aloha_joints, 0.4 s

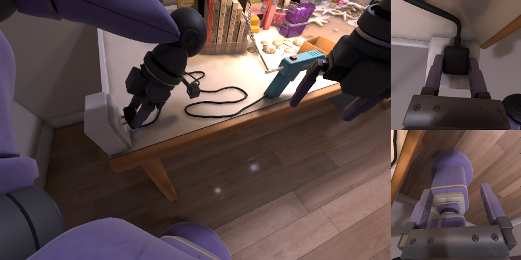R joints 112 32 -70 95 -80 114 -113, 404 -93 111, 0 0 -100, 0 -100 0, 68. L joints 141 39 -132 111 120 -107 11, 307 223 51, -47 47 -74, -71 -70 0, 35. Torso joints 133. Camera 168 28 289, 52 22 -82, 39 -92 0
[2.469, 0.678, -2.306, 1.931, 2.097, -1.871, 0.188, 0.52, 1.962, 0.551, -1.215, 1.662, -1.405, 1.983, -1.976, 1.00, 0.133]

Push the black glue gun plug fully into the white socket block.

[2.505, 0.757, -2.329, 2.018, 2.078, -1.874, 0.209, 0.37, 1.966, 0.551, -1.212, 1.675, -1.399, 1.985, -1.962, 1.00, 0.133]
